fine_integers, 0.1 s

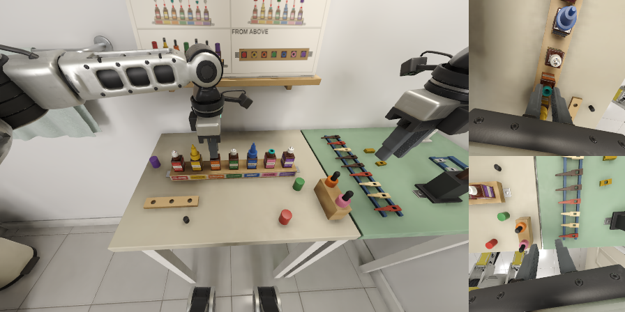R 348 -319 172, 1 0 -100, 21 -98 0, 30. L 436 54 96, 0 0 -100, -100 -5 0, 17. Base. Head 0 45. Camera 121 -1 389, 71 0 -71, 0 -100 0
34818,-31896,17193,-31199,-3376,-104,2954,43566,5410,9593,-22709,21704,-29,1663,0,0,0,-33,7853

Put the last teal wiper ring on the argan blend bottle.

34854,-31869,17173,-31196,-3377,-96,2954,43558,5534,9050,-22700,21720,7,0,10,9,3,-37,7852
